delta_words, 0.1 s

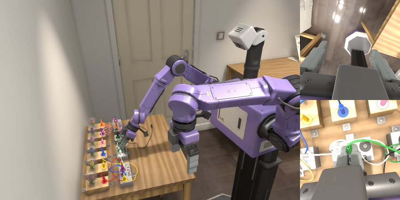R -208 814 993, -55 82 -12, -21 0 98, 10. L 78 500 534, 0 100 0, -36 0 93, 94. Base. Camera 882, -3 47 88, 100 6 0

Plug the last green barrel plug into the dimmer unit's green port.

R down 6 close 10 L right 0 B500500500
